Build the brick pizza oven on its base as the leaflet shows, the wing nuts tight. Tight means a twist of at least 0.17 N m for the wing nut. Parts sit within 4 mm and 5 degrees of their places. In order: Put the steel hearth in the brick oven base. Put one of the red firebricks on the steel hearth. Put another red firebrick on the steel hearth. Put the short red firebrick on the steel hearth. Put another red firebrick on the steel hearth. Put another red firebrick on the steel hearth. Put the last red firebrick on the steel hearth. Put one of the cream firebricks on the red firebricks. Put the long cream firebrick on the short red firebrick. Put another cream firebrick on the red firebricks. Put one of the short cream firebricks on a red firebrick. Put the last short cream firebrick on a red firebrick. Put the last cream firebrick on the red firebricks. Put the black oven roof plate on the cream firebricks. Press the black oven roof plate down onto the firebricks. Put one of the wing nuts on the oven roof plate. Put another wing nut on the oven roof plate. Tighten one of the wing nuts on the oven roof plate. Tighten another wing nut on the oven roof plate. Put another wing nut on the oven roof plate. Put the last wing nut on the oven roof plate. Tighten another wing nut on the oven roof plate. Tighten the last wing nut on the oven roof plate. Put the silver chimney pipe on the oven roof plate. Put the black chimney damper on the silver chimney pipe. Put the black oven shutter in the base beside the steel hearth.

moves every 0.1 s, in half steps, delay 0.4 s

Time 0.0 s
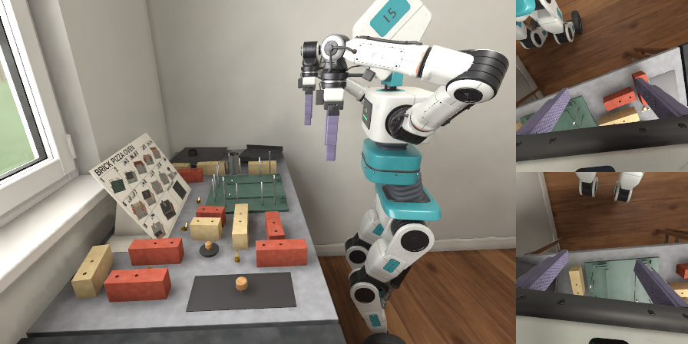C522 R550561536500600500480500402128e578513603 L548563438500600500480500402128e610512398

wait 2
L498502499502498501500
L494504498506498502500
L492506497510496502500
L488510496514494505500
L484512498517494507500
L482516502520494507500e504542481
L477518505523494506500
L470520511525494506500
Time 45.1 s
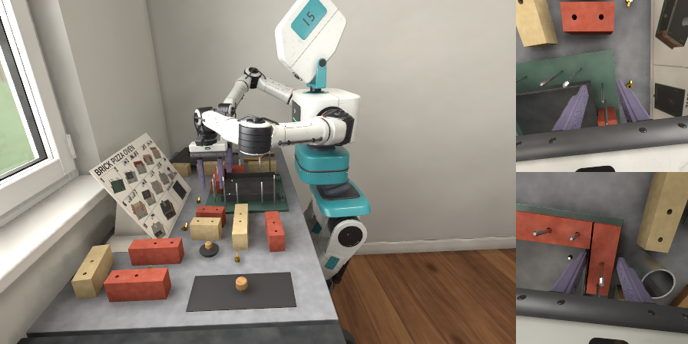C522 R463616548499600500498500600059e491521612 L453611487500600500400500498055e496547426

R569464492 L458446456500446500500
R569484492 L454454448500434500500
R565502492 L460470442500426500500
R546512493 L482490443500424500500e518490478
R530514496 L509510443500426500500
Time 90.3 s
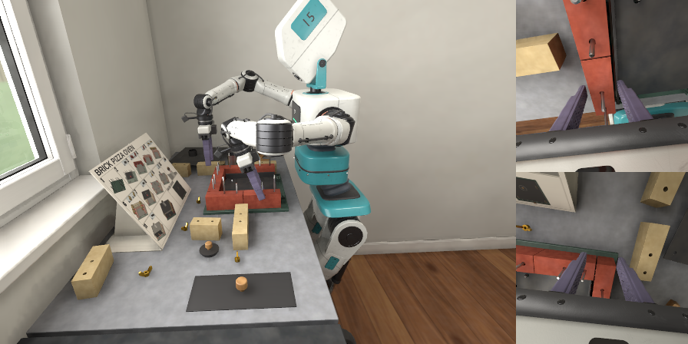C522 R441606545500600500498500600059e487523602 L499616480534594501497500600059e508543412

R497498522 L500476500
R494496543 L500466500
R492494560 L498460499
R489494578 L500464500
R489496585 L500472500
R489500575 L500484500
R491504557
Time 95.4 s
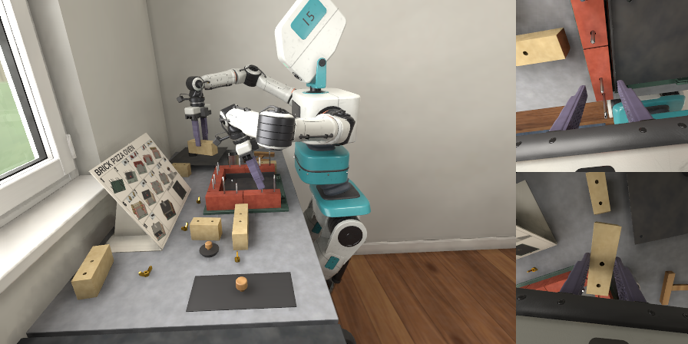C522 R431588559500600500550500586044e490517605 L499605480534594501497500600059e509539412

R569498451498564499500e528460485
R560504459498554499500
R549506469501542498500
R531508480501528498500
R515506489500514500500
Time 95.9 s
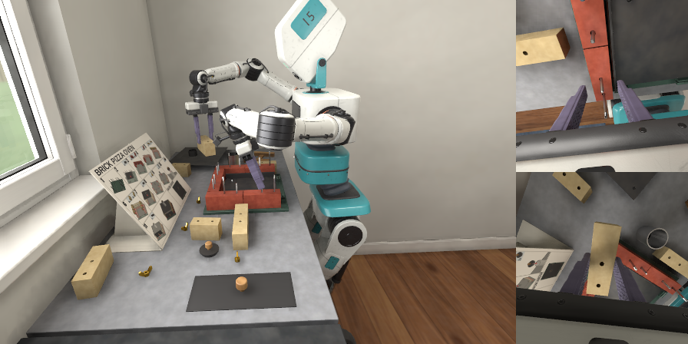C522 R441583544499600500593501537044e494509598 L499605480534594501497500600059e509539412

R507502497498506499500
hold
hold
hold
R501496498
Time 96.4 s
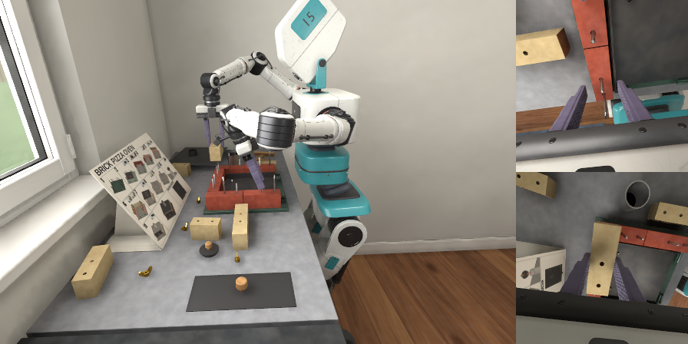C522 R452585537500600500600500503044e498504594 L499605480534594501497500600059e509539412

R501500498
R501506498502502501500
R500508500
R500506500
R500504500
R500506500
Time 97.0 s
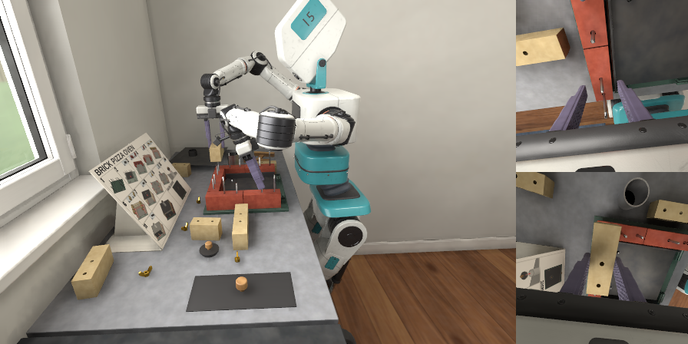C522 R452586537500600500600500502044e498504595 L499605480534594501497500600059e509539412

R500506500
R502504501
R502504501
R500506500
R500506500
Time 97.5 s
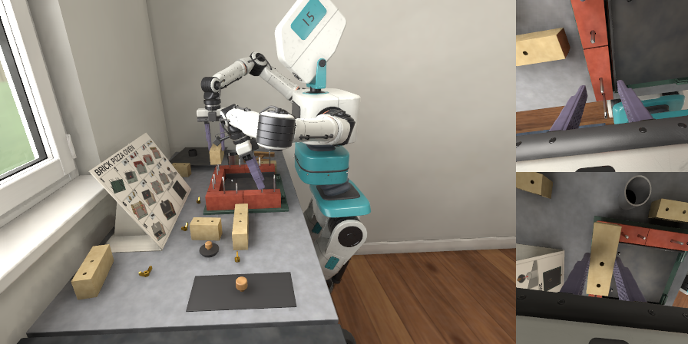C522 R452589537500600500600500501044e497504594 L499605480534594501497500600059e509539412

R500504500
R500504500
R503506500
hold
R500498500
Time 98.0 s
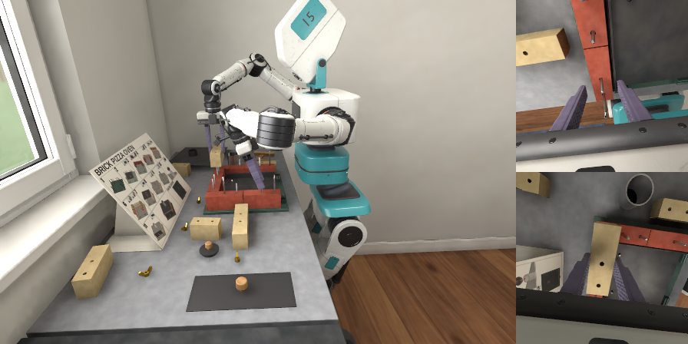C522 R452592537500600501600500501044e497505594 L499605480534594501497500600059e509539412

hold
hold
R503508500
R503522500
R500534500
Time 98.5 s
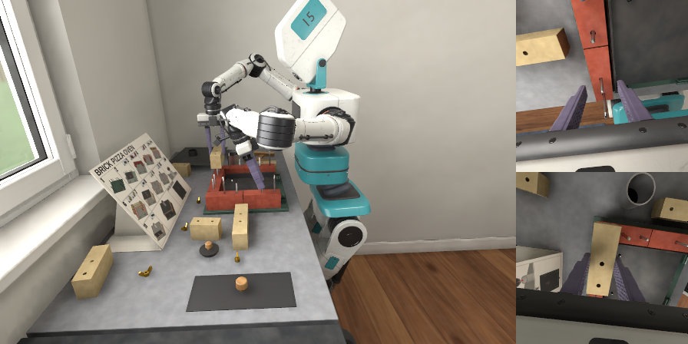C522 R452594537500600500600500501044e496506594 L499605480534594501497500600059e509539412

R497536500
R500526500
R503514500500500500515
hold
hold
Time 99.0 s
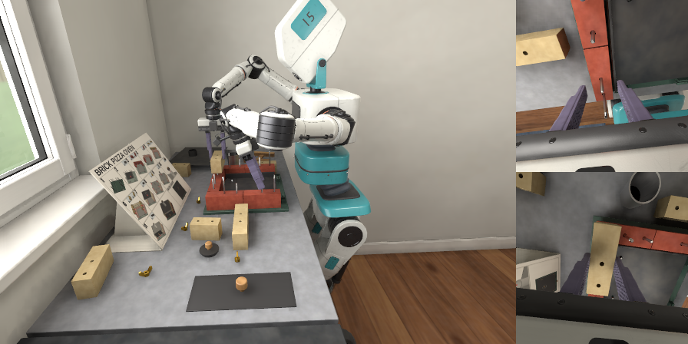C522 R452600537500600501600500501044e495508594 L499605480534594501497500600059e509539412

hold
hold
hold
R499488504500498500500 L497492493502492501500
R499474509500496500500 L493482485500482503500
R499454522500492500500 L488468475500468507500
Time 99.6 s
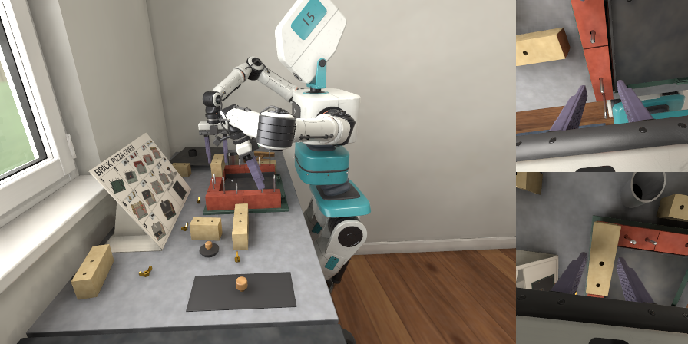C522 R452603537500600500600500501059e494509593 L499605480534594501497500600059e509539412

R500442539500486500500 L481454465498454510500e553482464
R498444562500478500500 L476442454495442514500
R496460578500470500500 L472438446492434514500
R496484578501470498500 L470450442491430513500
R496504571501474498500 L469470439489428512500
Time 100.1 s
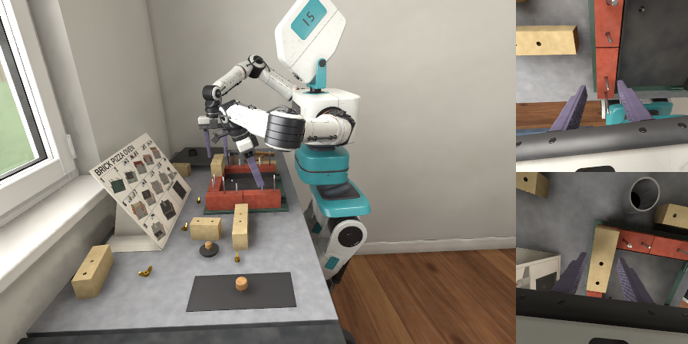C522 R452595540499600500600500506059e495507596 L497600476530595507479499598059e514539408

R497514552501480498500 L471498438488428511500
R499514533500488500500e497524535 L472524436487430508500e541512480
R498510516500494500500e494522523 L473546434485430507500
R499504504 L475556438484432506500
L479558446486442502500
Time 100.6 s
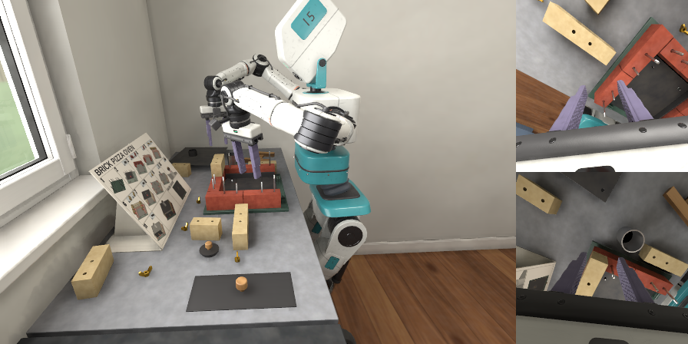C522 R451589560500600500595500531059e500506613 L489588460510599513424499564059e531537398

L484552457489454502500
L490538473492470501500
L495524487494484501500
L497512493
hold
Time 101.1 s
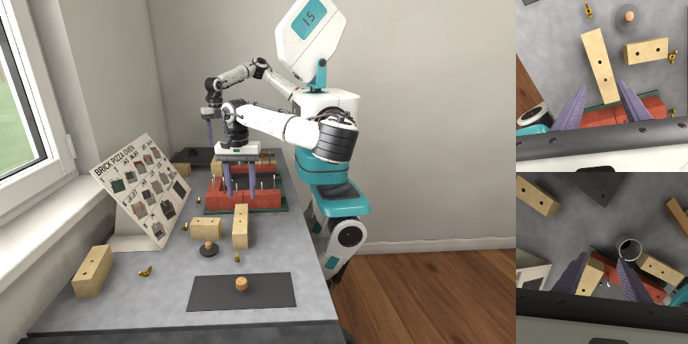C522 R451591562500600500594500535059e500510618 L483601444501600503400500508059e539542394

hold
hold
L499510502
L500522503
L502536501
L500546500
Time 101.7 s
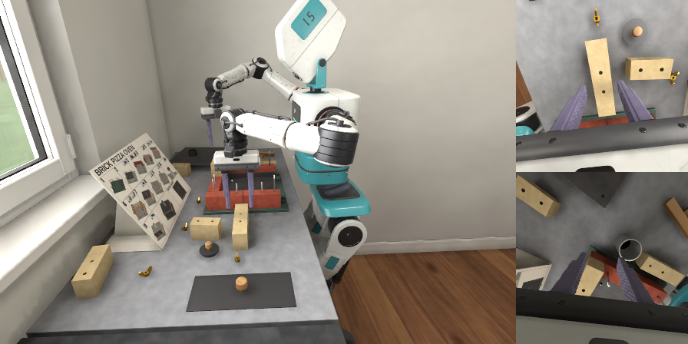C522 R451591562500600500594500535059e500510618 L482606441500600500400500497059e540544394

L500546500
L500538500
L500526500502500501500
L500514500
hold
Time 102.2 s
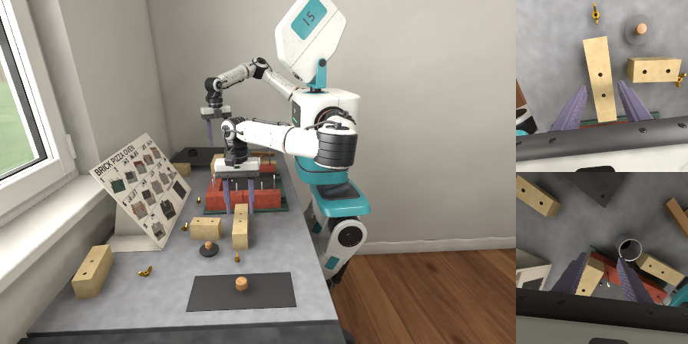C522 R451591562500600500594500535059e500510618 L482613441500600499400500498059e540546394

hold
L500500500500500500460
L500500500500500500460
L500500500500500500460
L500500500500500500460
